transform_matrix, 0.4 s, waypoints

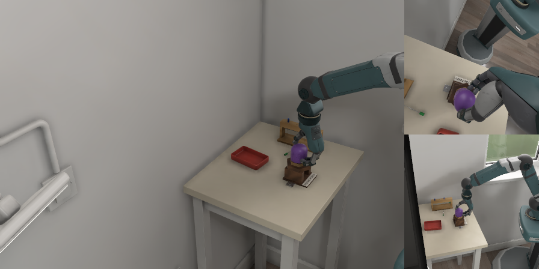R 570 65 104, 60 -3 -80, -80 5 -60, 49, tips 14 10 124, 21 73 125, 3 73 125. Camera -293 991 923, 72 -46 -51, -56 -82 -5
matrix: -0.058 -0.796 0.602 0.570 -0.998 0.047 -0.035 0.065 0.000 -0.603 -0.798 0.104; gripper: 0.049; thumb: 0.014 0.010 0.124; index: 0.021 0.073 0.125; middle: 0.003 0.073 0.125

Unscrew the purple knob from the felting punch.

matrix: -0.006 -0.798 0.603 0.571 -1.000 0.005 -0.003 0.065 0.000 -0.603 -0.798 0.103; gripper: 0.034; thumb: 0.015 0.015 0.124; index: 0.021 0.070 0.125; middle: 0.004 0.070 0.124
